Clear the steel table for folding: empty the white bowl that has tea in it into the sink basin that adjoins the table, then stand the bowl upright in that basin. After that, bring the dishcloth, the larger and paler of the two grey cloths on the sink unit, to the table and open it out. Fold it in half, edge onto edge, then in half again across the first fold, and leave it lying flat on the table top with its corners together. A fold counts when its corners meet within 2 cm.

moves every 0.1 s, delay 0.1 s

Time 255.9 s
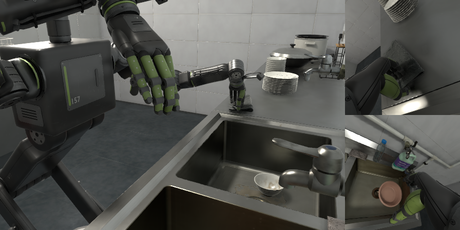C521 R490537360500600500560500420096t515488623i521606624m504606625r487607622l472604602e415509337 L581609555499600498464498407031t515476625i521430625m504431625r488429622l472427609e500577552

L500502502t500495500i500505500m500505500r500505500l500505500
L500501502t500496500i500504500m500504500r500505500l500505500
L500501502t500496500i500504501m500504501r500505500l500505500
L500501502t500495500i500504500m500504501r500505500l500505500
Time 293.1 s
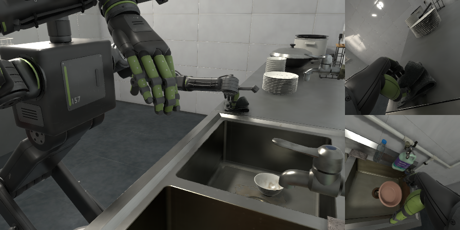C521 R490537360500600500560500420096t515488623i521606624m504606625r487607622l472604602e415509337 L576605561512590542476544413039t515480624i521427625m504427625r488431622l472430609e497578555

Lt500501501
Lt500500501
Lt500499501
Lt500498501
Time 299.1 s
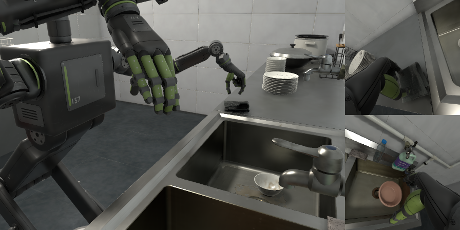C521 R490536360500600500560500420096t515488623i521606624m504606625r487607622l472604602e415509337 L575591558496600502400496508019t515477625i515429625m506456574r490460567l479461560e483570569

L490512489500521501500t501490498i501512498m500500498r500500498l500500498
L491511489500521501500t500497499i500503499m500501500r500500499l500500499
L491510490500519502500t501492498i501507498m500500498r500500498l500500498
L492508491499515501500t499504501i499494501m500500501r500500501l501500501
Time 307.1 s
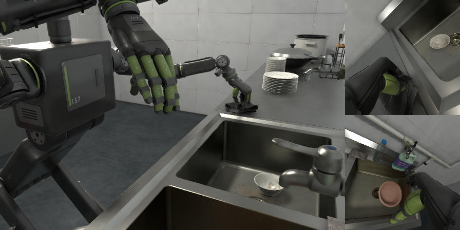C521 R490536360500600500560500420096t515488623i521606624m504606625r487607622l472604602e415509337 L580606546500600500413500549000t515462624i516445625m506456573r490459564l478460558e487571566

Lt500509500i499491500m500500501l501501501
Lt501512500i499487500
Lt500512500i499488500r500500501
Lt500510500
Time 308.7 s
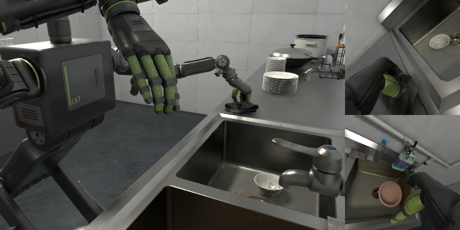C521 R490537360500600500560500420096t515488623i521606624m504606625r487607622l472604602e415509337 L580606546500600500413500549000t516462621i517445622m506456570r490459562l479461555e487571566

Lm500500497l500499498
Lt499502501r499499498
Lt499502501i499498501m500500501r499499500l500499501
L499497500t499502501m500500502r500499502l500500502
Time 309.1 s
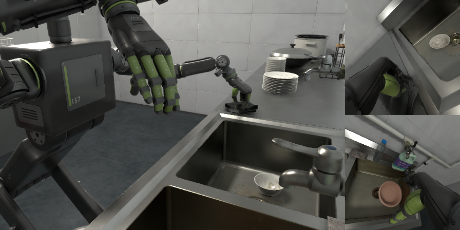C521 R490537360500600500560500420096t515488623i521606624m504606625r487607622l472604602e415509337 L580606546500600500413500549000t516464623i516442624m506456566r491460559l479460553e487571566

L499492500m500500504r500500503l500501503
L499487500r500500503
L499483500m500500503l500501502
L499481499m500500502r500500502l500500502
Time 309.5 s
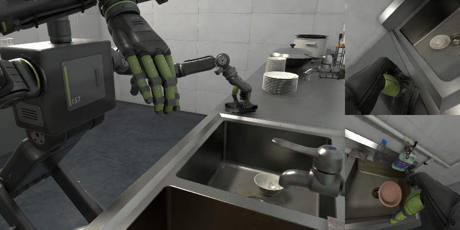C521 R490537360500600500560500420096t515488623i521606624m504606625r487607622l472604602e415509337 L580603546500600500413500549003t515466624i516440625m506456569r490459562l479460556e487570567

L499482499m500500502
L499485500t500509500i499490500m500501503r500501503l500500502
L499491500m500500502r500500502
Lm500500502r500500502
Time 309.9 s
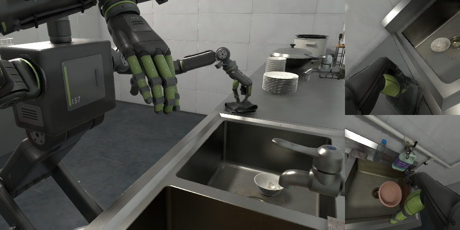C521 R490537360500600500560500420096t515488623i521606624m504606625r487607622l472604602e415509337 L580596546501600500413501549005t515467624i516439625m506456572r490459564l478460558e488566567

Lr500500501l501500501
Lm500500501
Li500500501
Lt500505501i500495501m500500504r500501501
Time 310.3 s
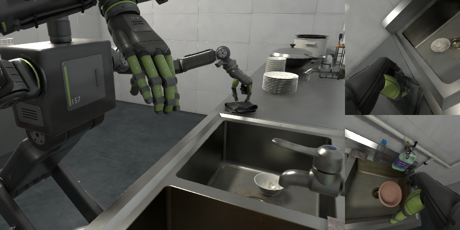C521 R490537360500600500560500420096t515488623i521606624m504606625r487607622l472604602e415509337 L580596546500600500413500549017t515475624i515431625m506456574r490459566l479461559e488566568

Lt500515502i502486502m499498519r500502512l501502505
Lt500528501i501472500m498478542r498492537l500500526
Lt500531498i505470498m496445546r497461554l497477546
Lt500524497i503481498m498446531r497435543l491443540
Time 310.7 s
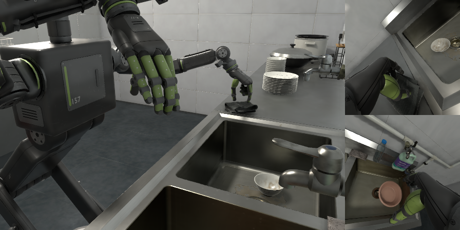C521 R490537360500600500560500420096t515488623i521606624m504606625r487607622l472604602e415509337 L580596546500600500413500549030t515484626i516422627m506457585r490462573l479462562e488566568

Li504490498m500461510r498448521l492436518
Li502496499m501481500r501471501l495456498
Lr501487497l500482494
Lt500495501i501507501m500507500r501500498l501507503
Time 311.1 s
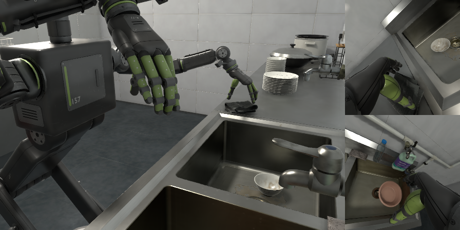C521 R490537360500600500560500420096t515488623i521606624m504606625r487607622l472604602e415509337 L580596546500600500413500549096t515512623i520395624m504399625r487402623l471401605e488566567

L499499500501504501500t500484501i500516501m500512500r500509499l501506503
L500499499502508501500t500484501i500515501m500512500l500507503
L501499499502511501500t500487500i500511500m500512500r500512500l500508503
L500500499502512502500t500488500i500511500m500512500r500512500l500510502
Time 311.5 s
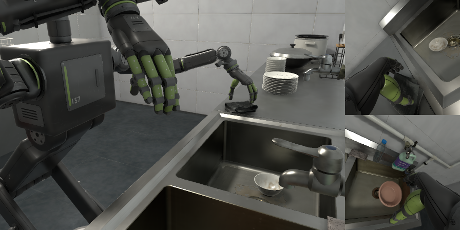C521 R490536360500600500560500420096t515488623i521606624m504606625r487607622l472604602e415509337 L580596546499600501416499554077t515499624i521409626m504407625r488406621l472405607e490565567

L500500499502513502500t500486500i500511500m500512500r500512500l500517502
L501500499502513501500t500487500i500511500m500512500r500512500
L501501499502512501500t500489500i500511500m500512500r500512500l500511500
L500500499502512501500t500493500i500505500m500505500r500505500l500504500
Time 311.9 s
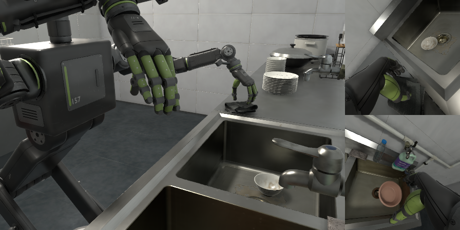C521 R490537360500600500560500420096t515488623i521606624m504606625r487607622l472604602e415509337 L581597546497600504426495567052t515487624i521420626m504419625r488419621l472419610e494564564

L500500499502512501500t500498500i500505500m500505500r500505500l500503500
L500500499502512501500t500498500m500502500
L500500499502513502500t501495499i500506499m500504499
L500500499503513502500t500498500i500501500m500501500
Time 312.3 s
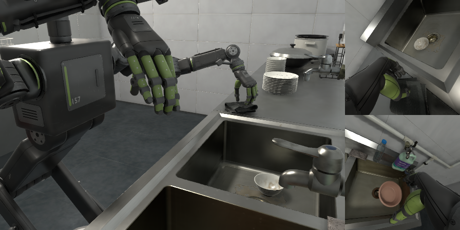C521 R490537360500600500560500420096t515488623i521606624m504606625r487607622l472604602e415509337 L581598546497600508441492581035t515479624i521428626m504428625r488428622l472426609e499564560

L500500498503512501500
L500500499502512501500
L500500500502512502500t500501500
L500500500502512502500
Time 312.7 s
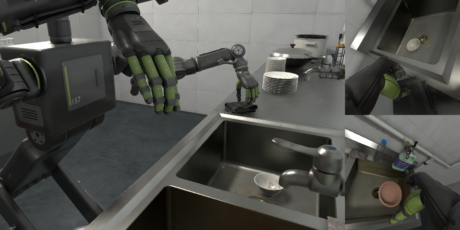C521 R490537360500600500560500420096t515488623i521606624m504606625r487607622l472604602e415509337 L582598546496599512456488589032t515477624i521430625m504430625r488429622l472427609e505563554

L500500499502511501500
L500499499502509501500
L499499499502506500500
L499498499
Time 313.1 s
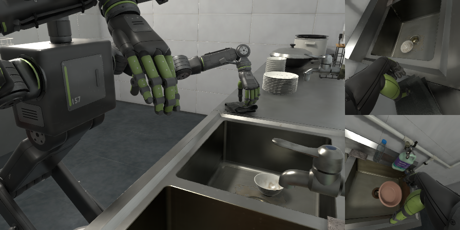C521 R490537360500600500560500420096t515488623i521606624m504606625r487607622l472604602e415509337 L582599546496599515473484595033t515477624i521430626m504429625r488429622l472427609e510560549

L499498500500500500500
hold
hold
L499504500
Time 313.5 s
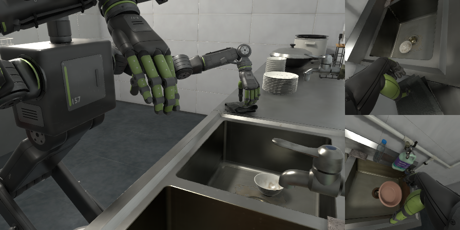C521 R490536360500600500560500420096t515488623i521606624m504606625r487607622l472604602e415509337 L582599546496599516475484595033t515477624i521430626m504429625r488429622l472427609e511560548

L498509500
L498511499
L498511500
L499511500
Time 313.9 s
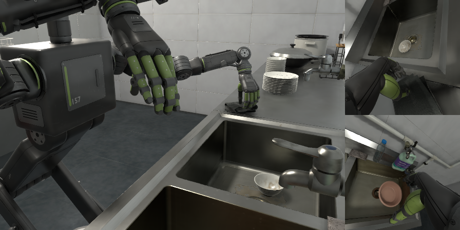C521 R490537360500600500560500420096t515488623i521606624m504606625r487607622l472604602e415509337 L582602546496599516475483595033t515477624i521430626m504429625r488429622l472427609e510561548

L499512500
L499511499
L498509499
L498505500
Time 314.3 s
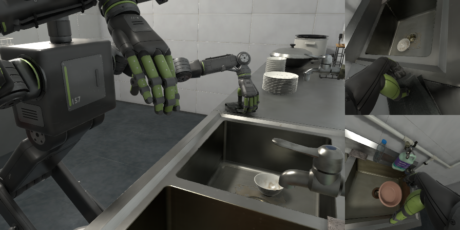C521 R490537360500600500560500420096t515488623i521606624m504606625r487607622l472604602e415509337 L582608546496599516475484595033t515477624i521430626m504429625r488429622l472427609e510563548

hold
hold
L499503501502500501500t500495500i501505500m500505500r500505500l501505500
L498503502504500501500
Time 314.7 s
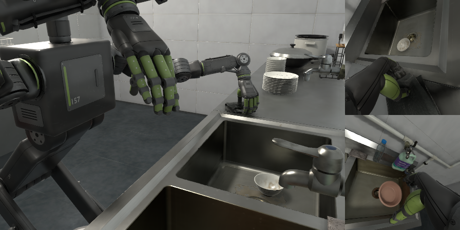C521 R490537360500600501560500420096t515488623i521606624m504606625r487607622l472604602e415509337 L582609546496599516475484595033t515478624i521430625m504429625r488429622l472427609e510563548

L498503503505500501500i500505500m500505500r500505500l500505500
L498503504504500502500t500495500i500505500m500506500r500505500l500505500
L498503504505500502500t500496500i500504500m500505500r500505500l500505500
L498503503506500502500t500496500i500505500m500506500r500505500l500506500
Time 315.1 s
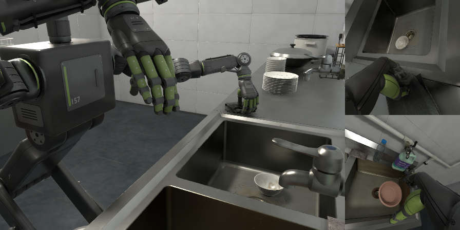C521 R490537360500600501560500420096t515488623i521606624m504606625r487607622l472604602e415509337 L582609547495598521475479594025t515474624i521435625m504435626r488434622l472432610e510563547

L498503503506500502500t500496500i500504500m500506499r500505500l500506500
L498502503506500502500t500496500i500504500m500506499r500505500l500506500
L498502503505500501500t500496500i500504500m500506499r500505500l500506500
L498502502504500500500t500495500i500504500m500505500r500505500l500506500
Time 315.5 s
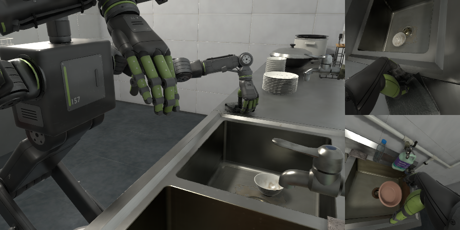C521 R490537360500600501560500420096t515488623i521606624m504606625r487607622l472604602e415509337 L582609548492595529476470592013t515470624i521442625m504442625r488441622l472440610e511563547

L498502502502500500500t500497500i500504500m500505500r500505500l500506500
Lt500499500i500504501m500506500r500505500l500506500
Li500505500m500507499r500505500l501506500
L498501502i500506499m500508499r500506500
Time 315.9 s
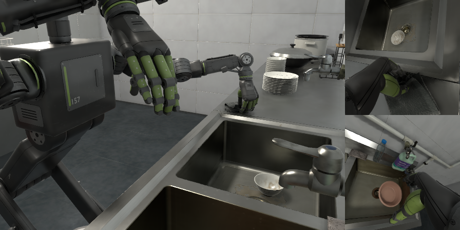C521 R490537360500600501560500420096t515488623i521606624m504606625r487607622l472604602e415509337 L582609548492594532476467591011t514471625i521445626m504445627r488447622l472447610e511563547

L498497504497500500500t501487497i499506498m500504498
L497491506493499498500t503470490i498514494m501508495
L497486507491498497500t506456480i498521489m501511492
L497484507490498497500t507454476i498525487m502513492
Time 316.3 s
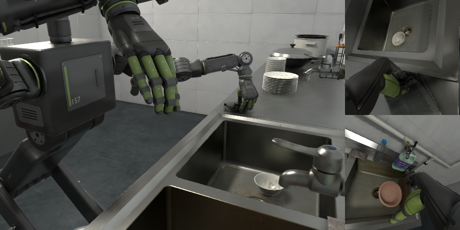C521 R490537360500600500560500420096t515488623i521606624m504606625r487607622l472604602e415509337 L582608549493596528475471593007t514470625i520448626m504449626r488452622l473451610e510562548

L497485505491498498500
L497487504493499498500m504513493
L498492503496499498500t508457477i497526487m504514493
L499496501498500499500t508456477
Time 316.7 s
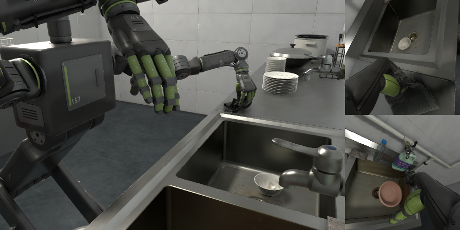C521 R490536360500600500560500420096t515488623i521606624m504606625r487607622l472604602e415509337 L581603552496599515472484595003t513467624i521448626m501449626r488452622l473451610e509560551

hold
Li496527486m502516492
hold
L498497500t507456476m502517491
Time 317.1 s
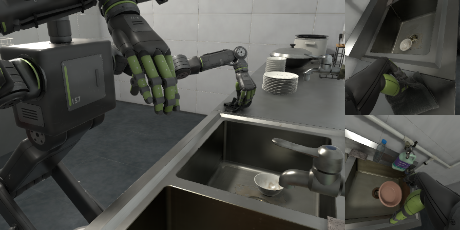C521 R490537360500600500560500420096t515488623i521606624m504606625r487607622l472604602e415509337 L581602552496599513472487595003t514466624i522448626m504448627r488452622l473451610e509560551

L499490503499498500500
L500482507497497499500i496528486
L501476509496496498500
L503474509496494498500m503517491
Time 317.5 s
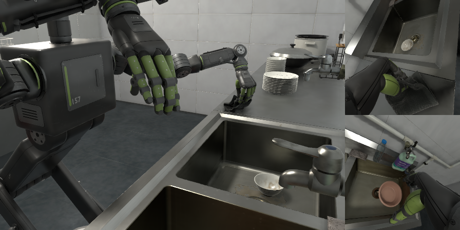C521 R490537360500600500560500420096t515488623i521606624m504606625r487607622l472604602e415509337 L581599553497599511470489595003t514466624i522448626m502448627r488452622l473451610e509558551

L506476508496490498500
L508481507497486499500
L510487505498483499500
L511491502499482499500t508455476i496527486
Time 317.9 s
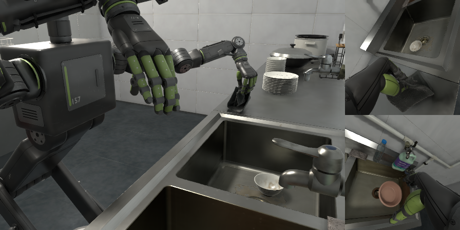C521 R490537360500600500560500420096t515488623i521606624m504606625r487607622l472604602e415509337 L584589557498600504456495590003t513466624i522449626m504448627r488452622l473451610e511553551

L511493500500481499500
L511494500500481499500
L510495501499481498500
L510495501499482498500e494503507
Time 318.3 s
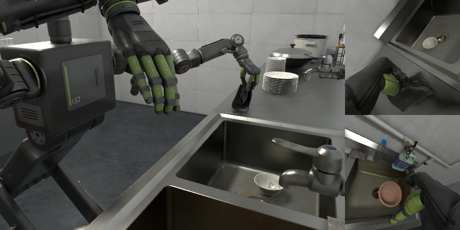C521 R490537360500600500560500420096t515488623i521606624m504606625r487607622l472604602e415509337 L590587557498600503433496574003t512466624i522449626m504447628r488452622l473451610e509554552

L511494501499482499500
L511493500499481499500
L511494500499481499500
L510494501500482499500
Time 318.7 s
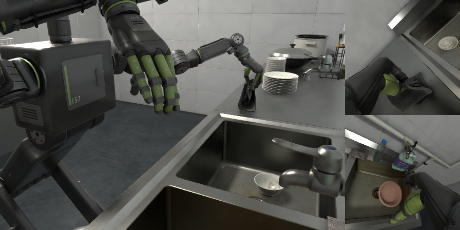C521 R490537360500600500560500420096t515488623i521606624m504606625r487607622l472604602e415509337 L595585558499600501415499553002t511466624i522449626m504447628r488452622l473451610e507556554

L509495500500484499500
L507496500500487499500
L503497500
hold
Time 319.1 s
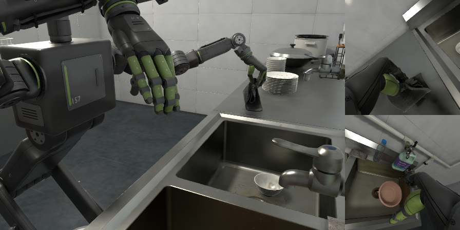C521 R490537360500600500560500420096t515488623i521606624m504606625r487607622l472604602e415509337 L599583558500600500405500531002t510466624i522450626m504447628r488451622l473451610e507556554

Lr500502499
hold
hold
hold
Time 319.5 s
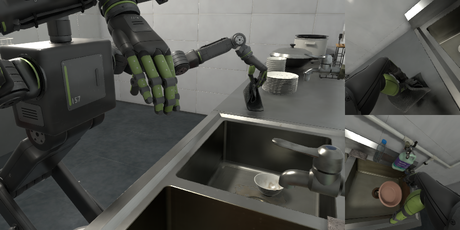C521 R490537360500600500560500420096t515488623i521606624m504606625r487607622l472604602e415509337 L600583558500600500405500530002t510466624i522450626m504447628r487452622l473451610e507556554

L498498500500499500500
hold
hold
hold
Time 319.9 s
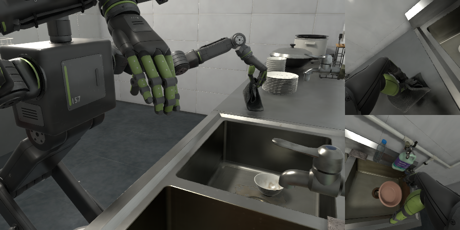C521 R490537360500600500560500420096t515488623i521606624m504606625r487607622l472604602e415509337 L600583558500600500404500530002t510466624i522450626m504447628r487452622l473451610e507556554

L501502498501500503500
L503505496502500507500
L504507494503500509500
L505508495503500510500
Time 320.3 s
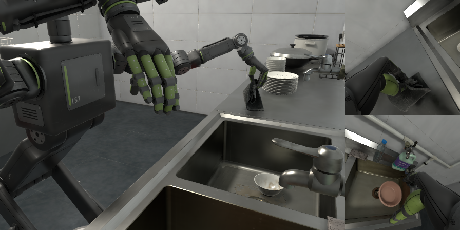C521 R490536360500600500560500420096t515488623i521606624m504606625r487607622l472604602e415509337 L600584558497600501405496530002t510466624i522450626m504447628r487452622l473451610e510555551

L504508496503500510500
L502504496503500507500
L499501497503500504500e512466474
hold
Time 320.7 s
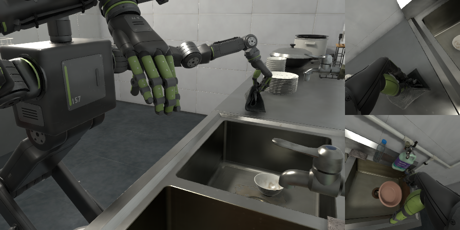C521 R490537360500600500560500420096t515488623i521606624m504606625r487607622l472604602e415509337 L602589556481598505406481529002t510466624i522451625m504447628r487452622l473451610e519544538

hold
hold
hold
hold
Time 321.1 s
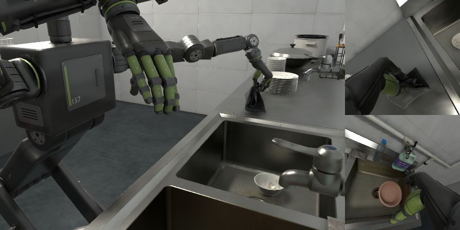C521 R490536360500600500560500420096t515488623i521606624m504606625r487607622l472604602e415509337 L602589556480598506407479529002t510466624i522451625m504447628r487452622l473451610e521538534

L498504497500499500500e496522510
L495508494
L491512493500499500500
L492511493499498500500
